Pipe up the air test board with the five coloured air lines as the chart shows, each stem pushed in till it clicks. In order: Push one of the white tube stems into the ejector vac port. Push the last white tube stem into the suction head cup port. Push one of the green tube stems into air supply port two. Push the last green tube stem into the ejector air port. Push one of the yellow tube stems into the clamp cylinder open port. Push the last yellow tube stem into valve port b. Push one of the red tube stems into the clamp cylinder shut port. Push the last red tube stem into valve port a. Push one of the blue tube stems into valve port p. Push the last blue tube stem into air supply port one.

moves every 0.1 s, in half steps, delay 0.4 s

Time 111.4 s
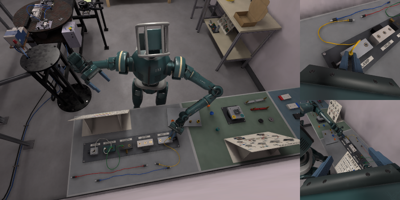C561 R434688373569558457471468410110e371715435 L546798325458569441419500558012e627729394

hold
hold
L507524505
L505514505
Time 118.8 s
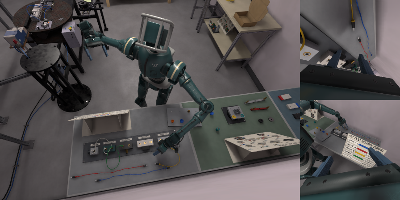C561 R416688432539558429431468436110e391715517 L516789295445580475460449424053e600723357

L515510462532460522500
L514508463532460522500
L514508465532462522500
L513508467529466521500
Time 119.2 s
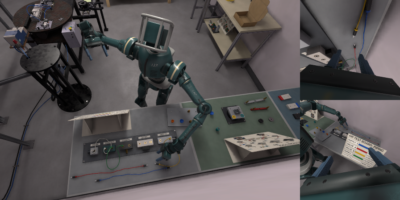C561 R416688432539558429431468436110e391715517 L519791287440577478493467406053e597726356

L511506472526472518500
L505504485515482511500
hold
hold
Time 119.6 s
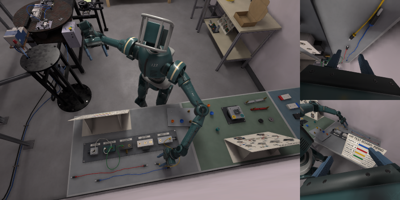C561 R416688432539558429431468436110e391715517 L522793280435573478521489403053e593729355

L498522501499506498475
L494542502499512498500
L491552504500514500500
L491548504500514500500
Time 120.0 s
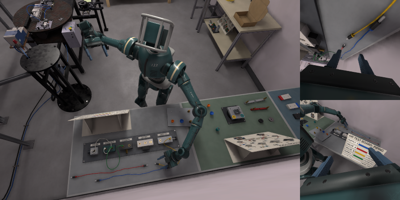C561 R416688432539558429431468436110e391715517 L523793277432570478532500405053e591731354

L494544502
L498540501500504500500
L501536502
L500526500
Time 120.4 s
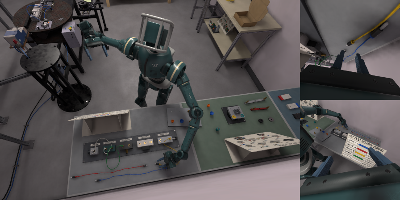C561 R416688432539558429431468436110e391715517 L521802278431571483524500403030e586735353

L500514500
L500506500
L500506500499500498500
hold
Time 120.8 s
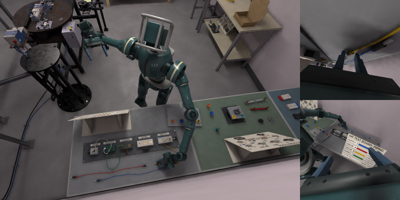C561 R416688432539558429431468436110e391715517 L521810278430570486520500402028e579741352

hold
L500506500499500498472
hold
hold
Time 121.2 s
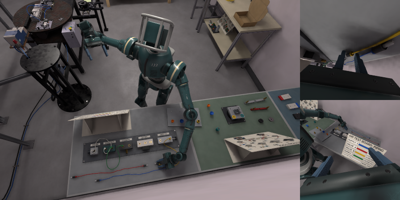C561 R416688432539558429431468436110e391715517 L521810278430570485521500402028e578742352

hold
hold
hold
hold
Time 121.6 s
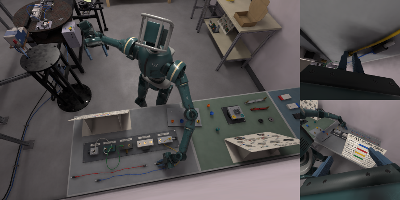C561 R416688432539558429431468436110e391715517 L521810278430570486520500402013e578742352

hold
L501480497e516480496
L501452497
L499422498
L498408505499504498500
L493420516495518491500
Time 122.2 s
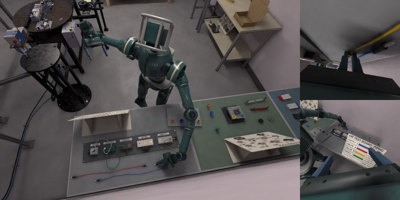C561 R416688432539558429431468436110e391715517 L521810278431571485520500402012e578742352

L486442525489532483500
L481466529484542476500
L482484531484544474500
L482494532482544475500e491478493
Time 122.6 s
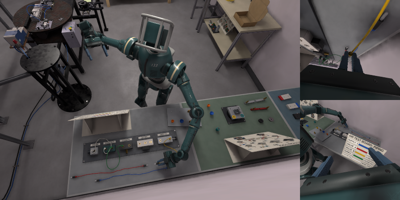C561 R416688432539558429431468436110e391715517 L521793278432572486518498402012e586733352

L482494532479544474500
L484494532479544474500
L482494531479546474500
L481494529478546476500
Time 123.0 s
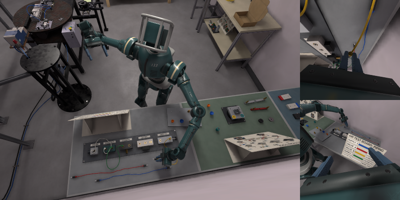C561 R416688432539558429431468436110e391715517 L517787286444583497481484403012e586725350

L481492529476544477500
L483492528474542478500
L483492528472542478500
L480492527472542478500
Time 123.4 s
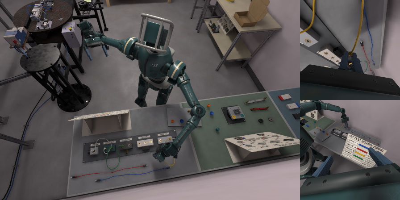C561 R416688432539558429431468436110e391715517 L513786292461592499446476419012e584722349

L480490527471542479500
L480490527469542480500e499482498
L480488527467540481500
L478488526467538481500
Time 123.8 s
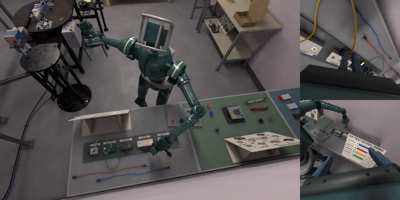C561 R416688432539558429431468436110e391715517 L509784298474596489420473447012e584720349

L476488526465538481500
L476486526463538482500
L476486526462536485500
L475486525461534487500
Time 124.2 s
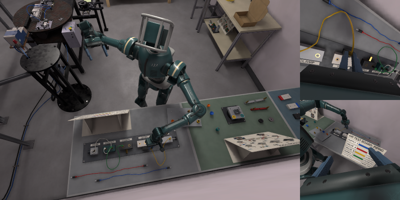C561 R416688432539558429431468436110e391715517 L506782303482595474406476477012e584717348

L475486525462532489500
L477492524464528490500
L478502521467524491500
L484526515476516494500
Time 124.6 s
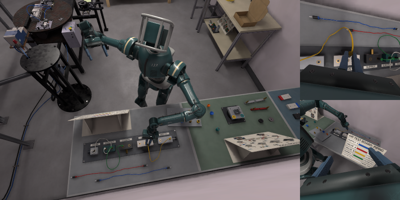C561 R416688432539558429431468436110e391715517 L500778309483587453402486510012e583716348

L490544508486510497500e486518497
L495534504493506498500e490508497
hold
hold
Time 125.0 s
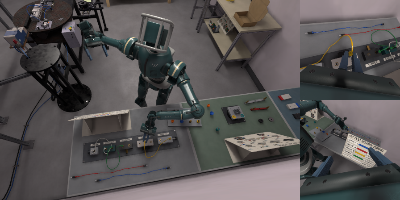C561 R416688432539558429431468436110e391715517 L495779314476573435405498533012e581719348

hold
hold
hold
L501500497
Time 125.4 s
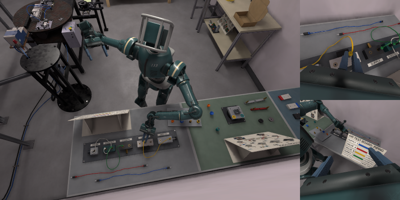C561 R416688432539558429431468436110e391715517 L495783315475571434406500535012e580720347

hold
hold
hold
L505518507
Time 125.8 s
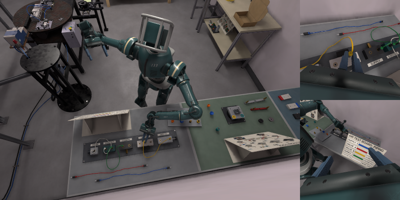C561 R416688432539558429431468436110e391715517 L495783315475571434406500535012e580720347

L507536512
L506540510
L502532506
L501518502
L500506500
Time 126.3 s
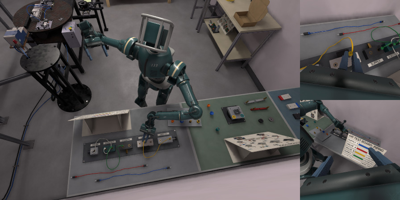C561 R416688432539558429431468436110e391715517 L495785315475571434406500535012e580721347

hold
hold
L503508501
L503516501
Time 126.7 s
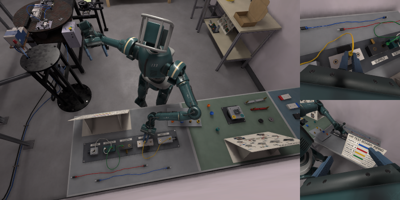C561 R416688432539558429431468436110e391715517 L496791316475571434406500535012e580724348

L503520501
L501518502
L501510502
hold
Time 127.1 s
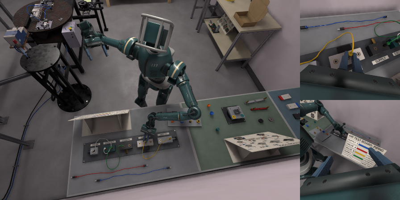C561 R416688432539558429431468436110e391715517 L496793317475571434406500535012e580725348

hold
L502514499
L502524499
L501528502
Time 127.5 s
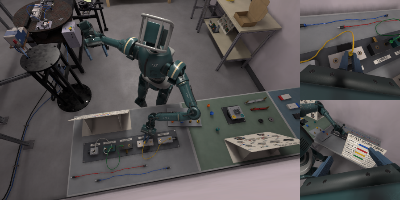C561 R416688432539558429431468436110e391715517 L496795317475570434406500535012e579726348

L501532504
L501534504
L502532506
L503532507
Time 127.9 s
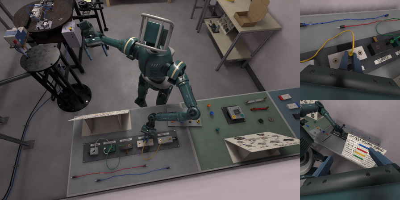C561 R416688432539558428431468436110e391715517 L496796317474569432406499535012e579727348

L504534509
hold
hold
L502524506e495496498
